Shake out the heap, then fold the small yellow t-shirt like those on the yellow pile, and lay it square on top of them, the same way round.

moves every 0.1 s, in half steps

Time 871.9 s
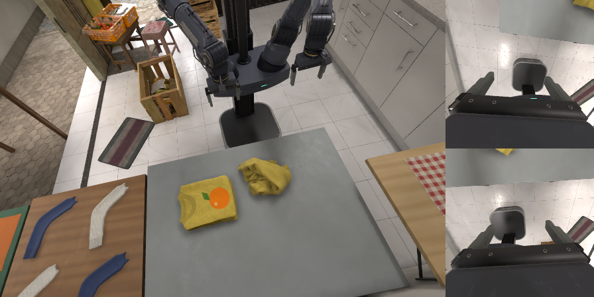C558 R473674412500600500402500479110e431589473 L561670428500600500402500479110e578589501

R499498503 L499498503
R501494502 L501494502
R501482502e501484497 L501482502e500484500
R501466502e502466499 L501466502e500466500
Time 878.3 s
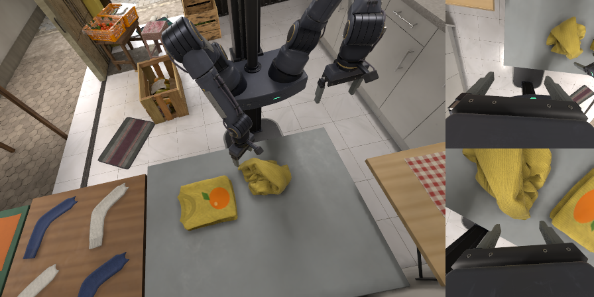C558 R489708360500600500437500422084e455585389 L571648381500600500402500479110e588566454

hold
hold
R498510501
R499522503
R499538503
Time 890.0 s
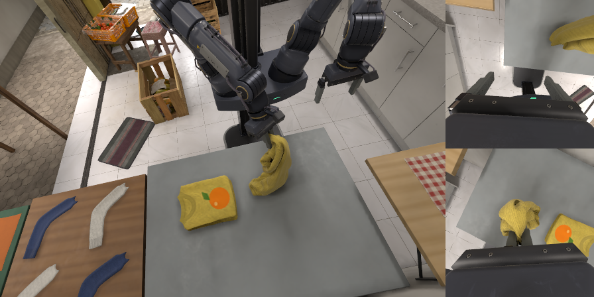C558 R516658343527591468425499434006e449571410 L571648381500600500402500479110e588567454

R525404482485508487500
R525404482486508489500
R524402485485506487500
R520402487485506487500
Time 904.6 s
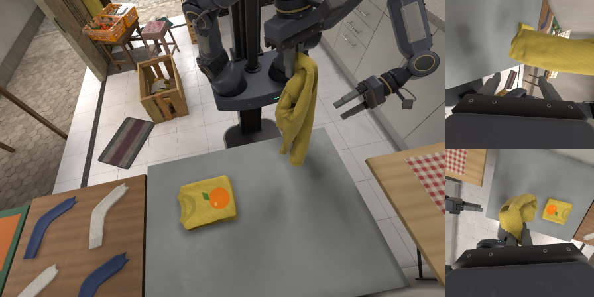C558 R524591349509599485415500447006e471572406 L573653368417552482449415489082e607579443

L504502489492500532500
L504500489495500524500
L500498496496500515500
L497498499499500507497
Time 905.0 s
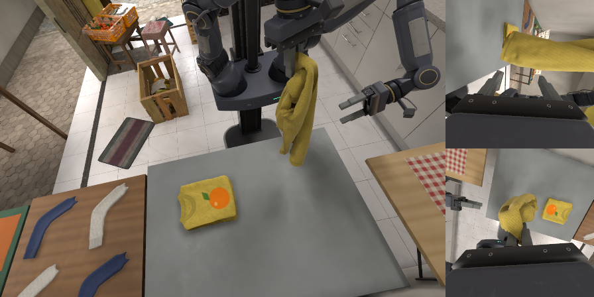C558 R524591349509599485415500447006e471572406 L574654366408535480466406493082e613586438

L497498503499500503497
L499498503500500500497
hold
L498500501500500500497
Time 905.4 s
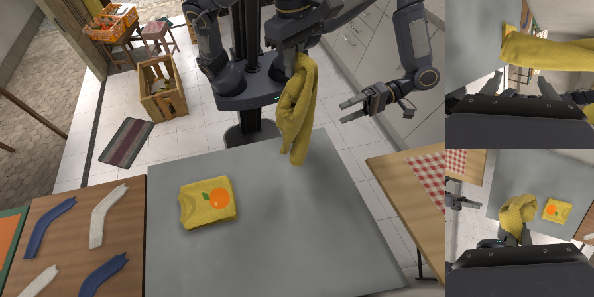C558 R524591349509599485415500447006e471572406 L574654366408534480467406493079e613586438

hold
hold
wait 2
L497498503
L495496504
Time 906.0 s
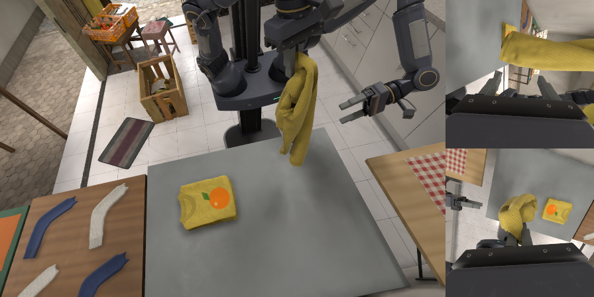C558 R524591349509599485415500447006e471572406 L574654366408533480467406493079e613586438

hold
hold
hold
R496498502499508498500
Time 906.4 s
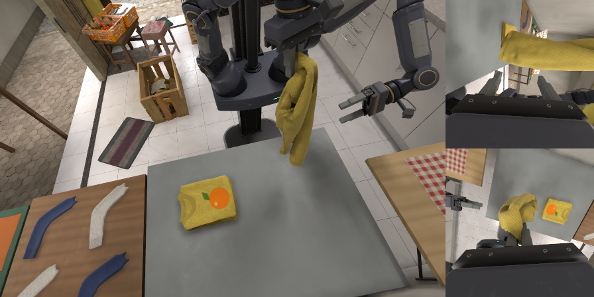C558 R524591349509598485415500447006e471572406 L574653366408533480467406493079e613586438

R496498502501516497500
R495498502503526497500
R495498502504532494500
R495498502504536494500
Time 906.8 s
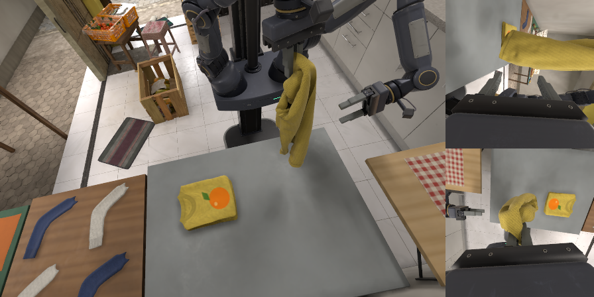C558 R524591349509598486407504464006e471572407 L574653366408533480467406493079e613586438

R492498501504538494500
R492500501502538495500
R494498501502536495500
R495498502504536494500
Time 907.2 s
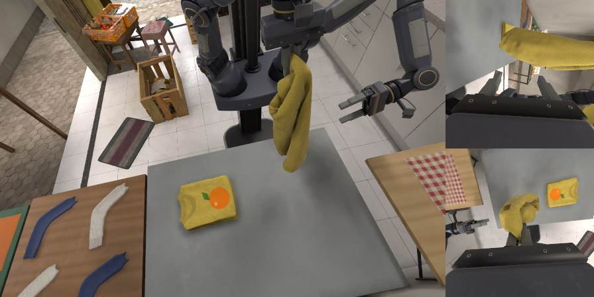C558 R523591348509598485401508490006e471571407 L574653366408533480467406493079e613586438

R495500502504536494500
R492500501504538494500
R492498501502536495500
R492498501502536495500
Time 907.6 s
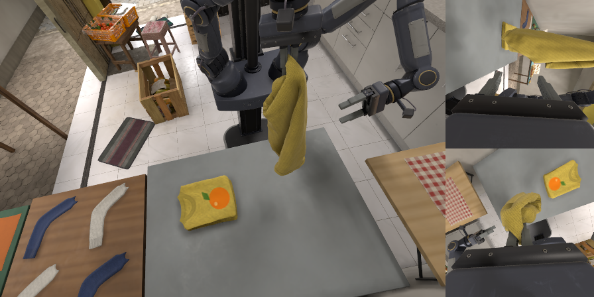C558 R522591348509598485402511517006e471571408 L574653366408533480467406493079e613586438

R493498503504536494500
R492498501504538494500
R494498501504536494500
R494498501502536495500
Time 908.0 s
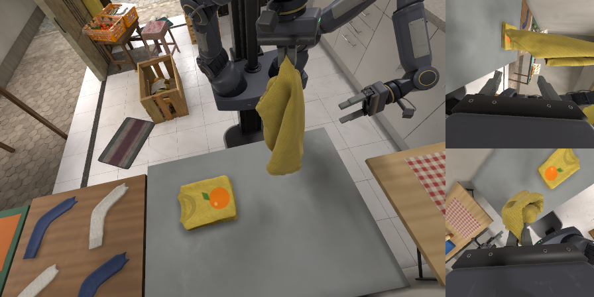C558 R521591348509599486411515542006e470571409 L574653366408533480467406493079e613586438

R494500501502536495500
R495500502504536494500
R495498502504538494500
R492498501502536495500
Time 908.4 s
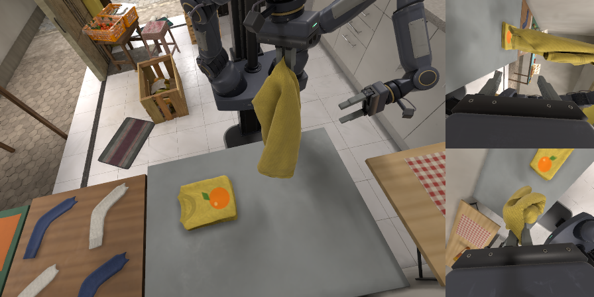C558 R520591348509599486426516565006e470570410 L574653366408533480467406493079e613586438

R492498501502536495500
R494498501502530495500
R496498502503522497500
R496498502
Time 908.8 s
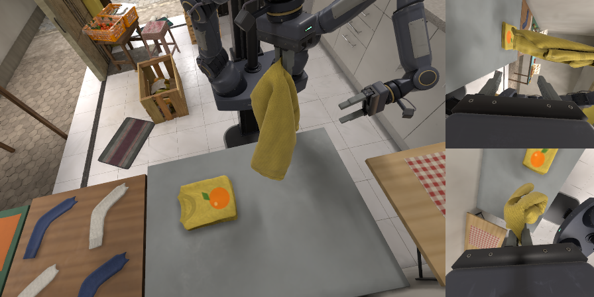C558 R519591348509599486440517578006e470570410 L574653366408534480467406493079e613586438

hold
hold
hold
hold
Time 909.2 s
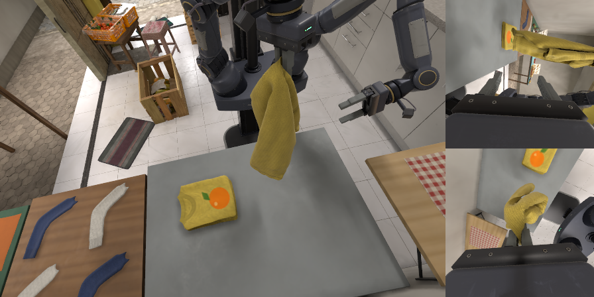C558 R519591348509599486440517578006e470570410 L574653366408533480467406493079e613586438

hold
hold
hold
hold
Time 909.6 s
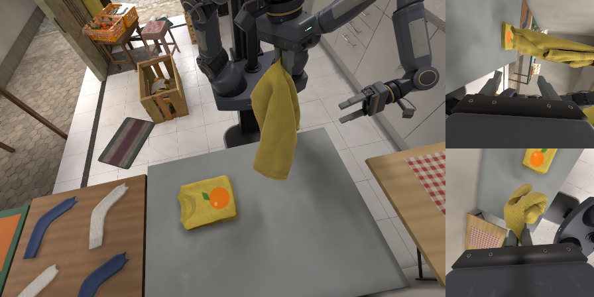C558 R519591348509599486440517578006e470570410 L574653366408533480467406493079e613586438

hold
hold
hold
hold
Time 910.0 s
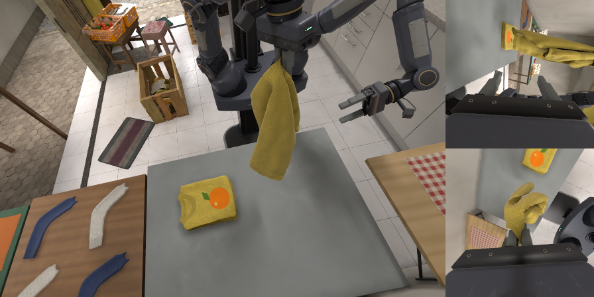C558 R519591348509599486440517578006e470570410 L574653366408533480467406493079e613586438

hold
L493494499493502499500
L489490496486506498500
L483486492475508498500
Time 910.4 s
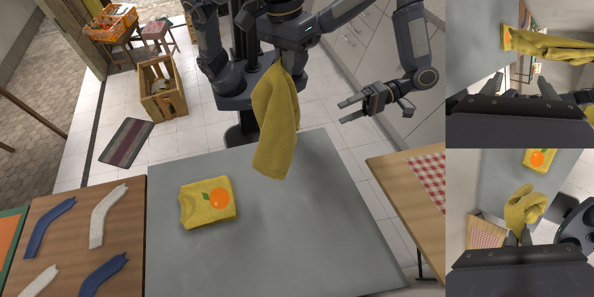C558 R519591348509599486440517578006e470570410 L573652365408533480466406500079e613586438

L477482488469512499497
L475480487464512498500
L476480486464512498500
L477482488464512498496
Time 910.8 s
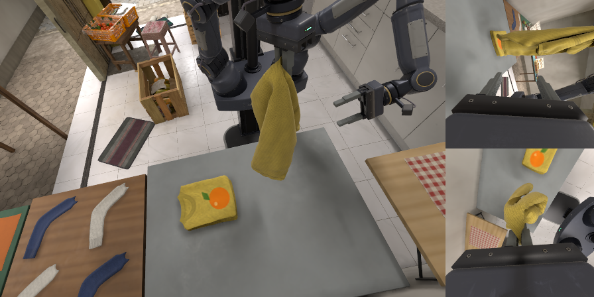C558 R519591348509599486440517578006e470570410 L568649362406529480467409526074e614586438

L477482488464512498496
L477480488464512498500
L475480489464512498500
L475480487464514498500
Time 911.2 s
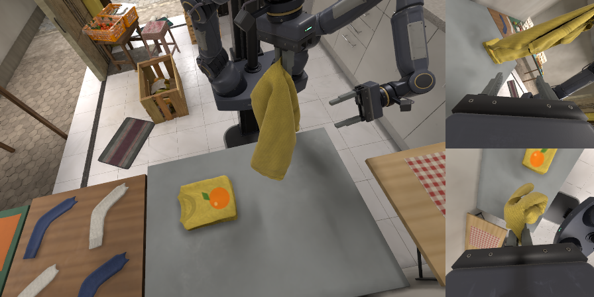C558 R519591348509599486440517578006e470570410 L564645359405525482469420551072e614588436

L475480487464514498497
L477480488464512498500
L477480488464512498500
L477482488464512498500
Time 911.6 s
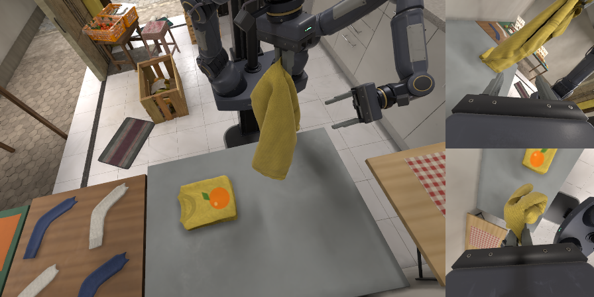C558 R519591348509599486440517578006e470570410 L559641356404522485474436573069e615590434

L475482489464512498497
L475482489464512498500
L477480488464512498500
L477482488464512498500
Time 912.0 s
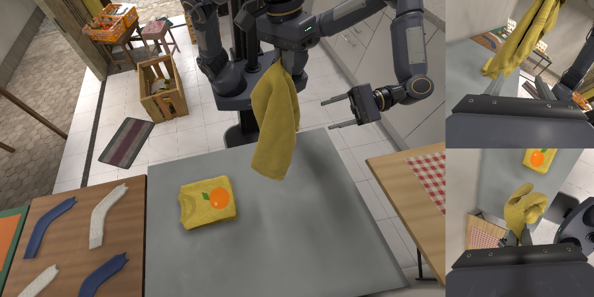C558 R519591348509599486440517578006e470570410 L555638354403519488480455587066e615592431

L477482488464512498496
L475482489464512498500
L475482489466512498500
L477482488466512498500
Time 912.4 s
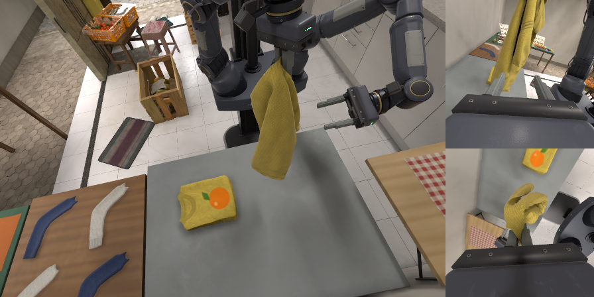C558 R519591348509599486440517578006e470570410 L550634351402518493489481598062e615594428

L478482490467512499500
L482484493471510500500
L487488495478508499497
L493492499488504499497
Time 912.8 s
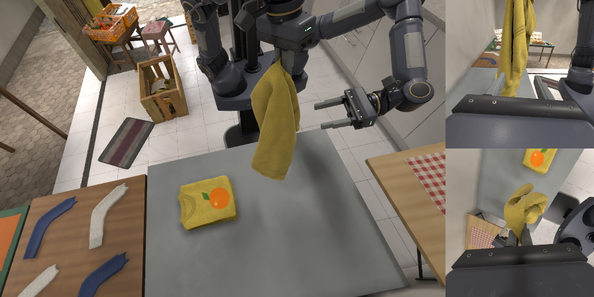C558 R519591348509599486440517578006e470570410 L547632349402517496496500600062e614596425

L496498502496502500497
L498500501500500500497
hold
hold
L497498503
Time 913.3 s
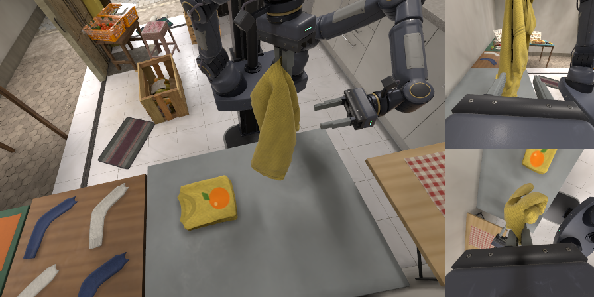C558 R519591348509599486440517578006e470570410 L547632349402517496496500600059e614596425

hold
hold
hold
L490502502
L478504501
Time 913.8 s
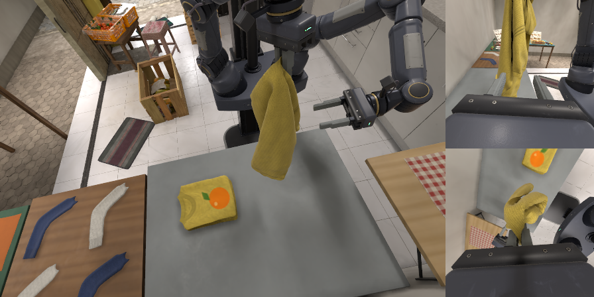C558 R519591348509599486440517578006e470570410 L546632349402517496496500600059e614596425

L464508498
L457510497
L453512499
L453512499500500500497
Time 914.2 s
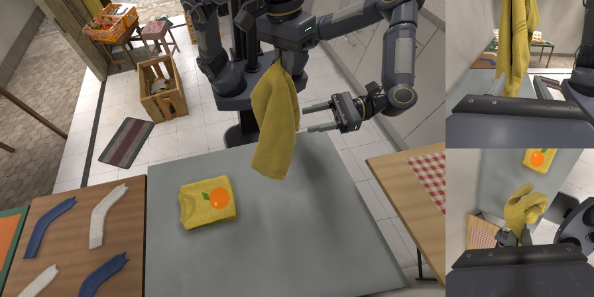C558 R519591347509599486440517578006e470570410 L538635348402517496496500600059e612597422

L453512497
L453512497
L462508499
L474506501
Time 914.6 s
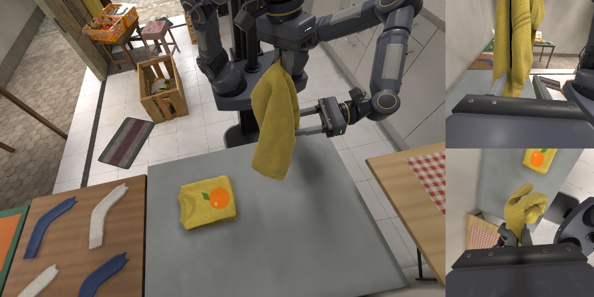C558 R519591347509599486440517578006e470570410 L529637347402517497496500600056e610598419

L486502502
hold
hold
hold
hold
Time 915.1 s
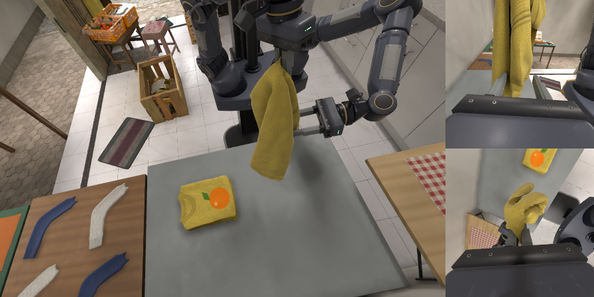C558 R519591348509599486440517578006e470570410 L528637347402517496496500600056e610598418

hold
hold
L498500501500500500460
L498500501500500500460
L499498503500500500460
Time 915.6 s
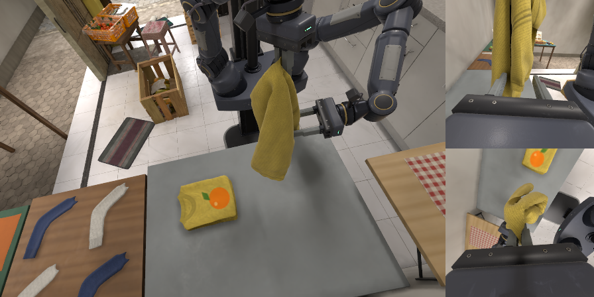C558 R519591348509599486440517578006e470570410 L528637347402517496496500600056e610598418

L499498503
L499498503500500500460
L499498503500500500468
hold
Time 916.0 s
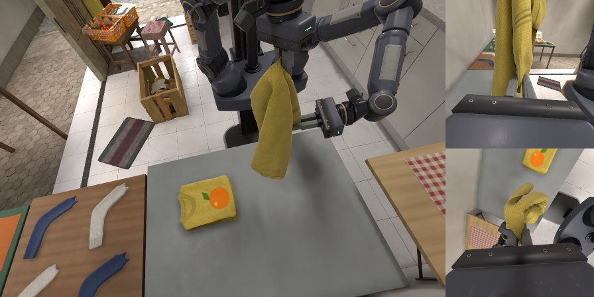C558 R519591348509599486440517578006e470570410 L528637347402517496496500600003e610598418

hold
hold
hold
hold
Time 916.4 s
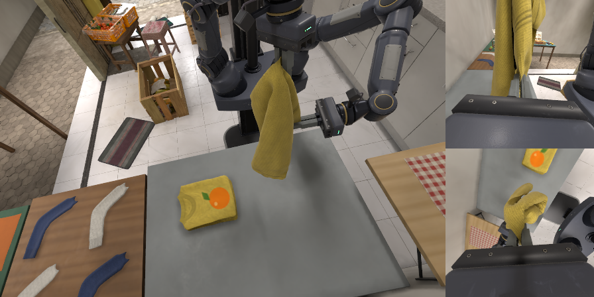C558 R519591348509599486440517578006e470570410 L528637347402517496496500600002e610598418

hold
hold
hold
hold
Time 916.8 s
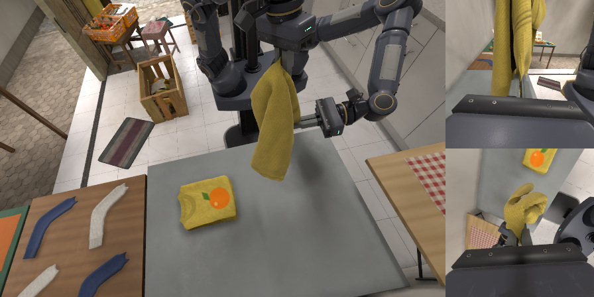C558 R519591348509599486440517578006e470570410 L528637347402517496496500600002e610598418

hold
hold
hold
L508496503499498494500
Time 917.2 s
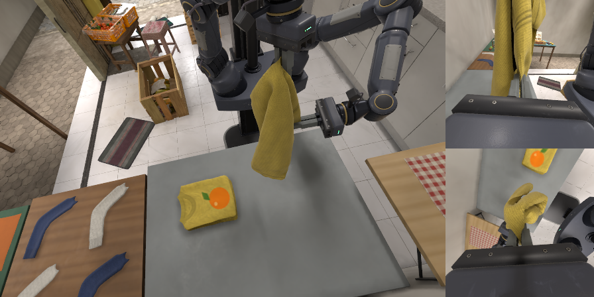C558 R519591348509599486440517578006e470570410 L528637347402517496496500600002e610598418

L519490504496496486500
L535482509495494478500
L543478509494494472500
L548474509495494469500
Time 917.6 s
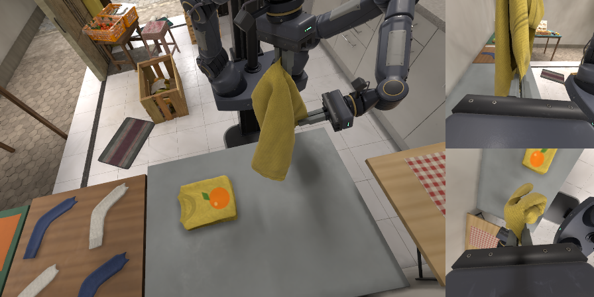C558 R519591348509599486440517578006e470570410 L535634348405530492493504600002e609591425

L547472508495494469500
L545472508495492469500
L543470507494492468500
L538468507494494468500
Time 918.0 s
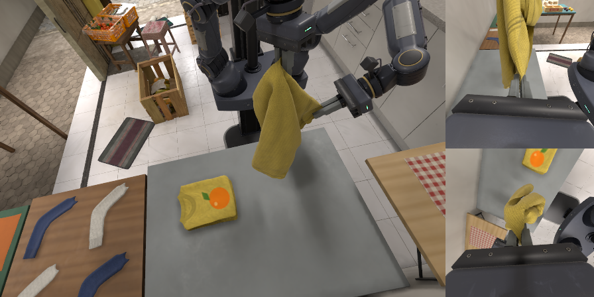C558 R519591348509599486440517578006e470570410 L545629349415550486489509599002e605582434

L536468506492494468500
L530466504493494470500
L527464506495492469500
L521464504495490469500
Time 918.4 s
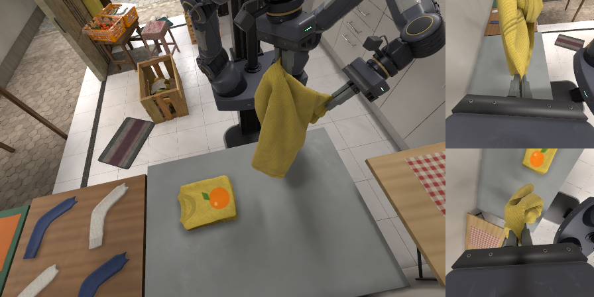C558 R519591348509599486440517578006e470570410 L552622350428567480488516598002e600576440

L519464503495490469500
L517462503495490469500
L517460503495488469500
L519456503495488469500
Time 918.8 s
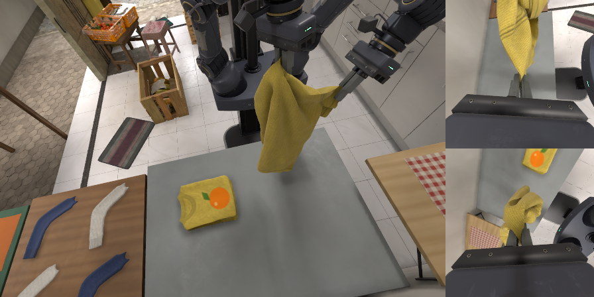C558 R519591347509599486440517578006e470570410 L556615350446580473484522596002e595572445

L517456503496488471500
L516456502494488472500
L516454502494488472500
L517452503496486471500
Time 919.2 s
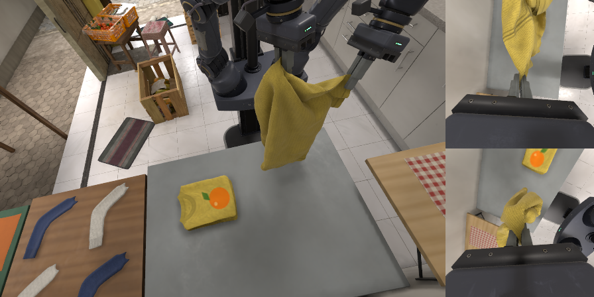C558 R519591348509599486440517578006e470570410 L559606350466588466482529594002e591569446

L515448504495486469500
L512448503495488469500
L512448503495488469500
L512448501496488471500
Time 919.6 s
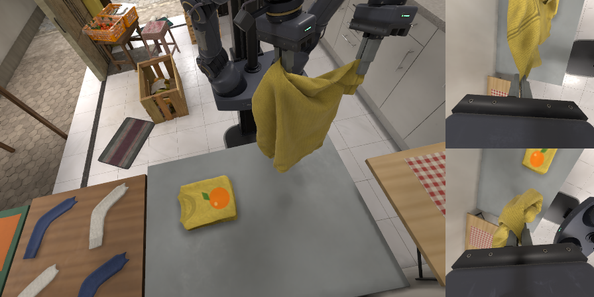C558 R519591348509599486440517578006e470570410 L563595350489591461480536591002e586568445

L508446503496488471500
L505454502496490476500
L503466503496494482500
L503482503498496490500
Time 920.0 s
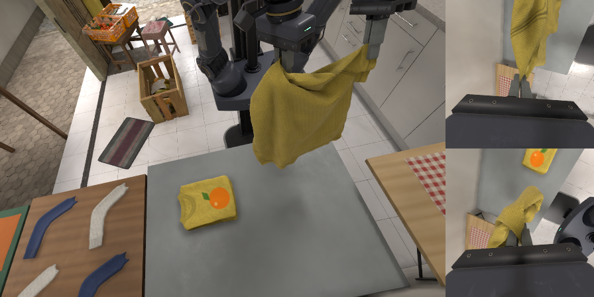C558 R519591348509599486440517578006e471570410 L564586351507591459481542589002e581568442

hold
hold
hold
hold
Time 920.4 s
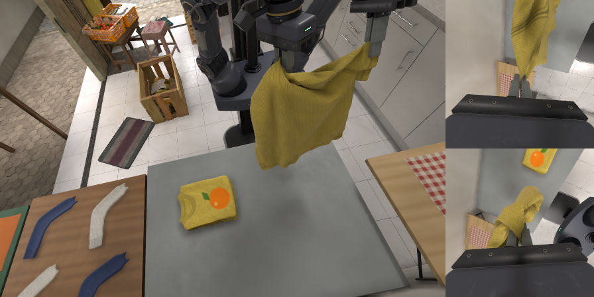C558 R519591348509599486440517578006e470570410 L565585351509591458480543588002e580567442

hold
hold
hold
hold
